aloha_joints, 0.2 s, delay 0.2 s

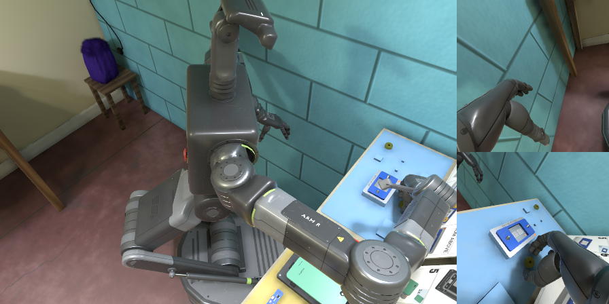R joints 107 52 -111 97 113 -42 -31, 524 -182 822, 0 0 -100, 43 90 0, 38, tips 15 20 124, 24 73 125, 6 73 125, -10 40 66, -22 39 60. L joints 46 84 -111 131 -27 -51 110, 238 324 611, 0 0 -100, -100 0 0, 96, tips 15 12 123, 21 -106 124, 4 -106 125, -13 -107 122, -28 -104 102. Torso joints 194. Base. Camera 51 -672 1688, -1 66 -75, 99 -8 -9
[0.803, 1.464, -1.942, 2.292, -0.467, -0.891, 1.920, 1.00, 0.015, 0.012, 0.123, 0.021, -0.106, 0.124, 0.004, -0.106, 0.125, -0.013, -0.107, 0.122, -0.028, -0.104, 0.102, 1.869, 0.911, -1.937, 1.695, 1.965, -0.731, -0.550, 0.39, 0.015, 0.020, 0.124, 0.024, 0.073, 0.125, 0.006, 0.073, 0.125, -0.010, 0.040, 0.066, -0.022, 0.039, 0.060, 0.194, 0.000, 0.000, 0.000]

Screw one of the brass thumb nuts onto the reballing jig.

[0.803, 1.464, -1.942, 2.292, -0.467, -0.891, 1.920, 1.00, 0.015, 0.012, 0.123, 0.021, -0.106, 0.124, 0.004, -0.106, 0.125, -0.013, -0.107, 0.122, -0.028, -0.104, 0.102, 1.860, 0.908, -1.937, 1.692, 1.961, -0.723, -0.552, 0.40, 0.015, 0.020, 0.124, 0.024, 0.073, 0.125, 0.007, 0.073, 0.125, -0.010, 0.040, 0.067, -0.022, 0.039, 0.060, 0.194, 0.000, 0.000, 0.000]
